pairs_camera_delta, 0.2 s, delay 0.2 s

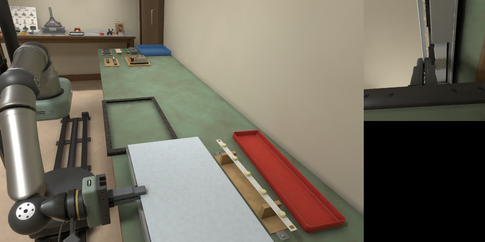R -97 168 546, 94 -10 32, -7 87 48, 2. Base. Camera 461, 6 -87 -48

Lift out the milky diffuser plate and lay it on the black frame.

position x=-20 y=-28 z=+27 rotation rx=+0.1 ry=+0.2 rz=-0.5 grip=-2 | base forward=+0 left=+0 turn_left=+0.0
